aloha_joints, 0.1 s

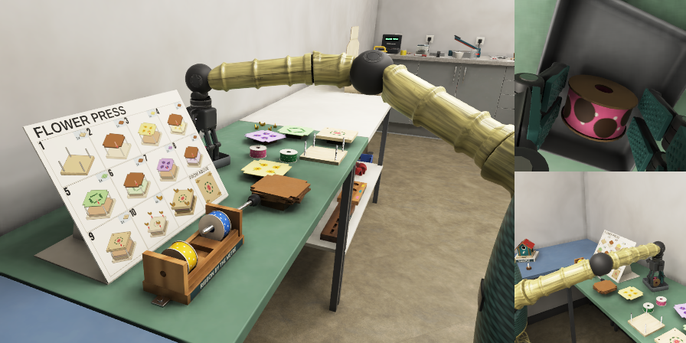R joints 115 28 51 55 123 83 -65, 976 -325 38, 0 0 -100, 99 -14 0, 68. Torso joints 437. Camera 293 669 447, 41 -84 -36, -89 -45 2
[2.002, 0.482, 0.891, 0.956, 2.151, 1.444, -1.126, 0.60, 0.437]

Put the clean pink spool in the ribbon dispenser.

[2.014, 0.478, 0.896, 0.945, 2.154, 1.464, -1.130, 0.60, 0.438]
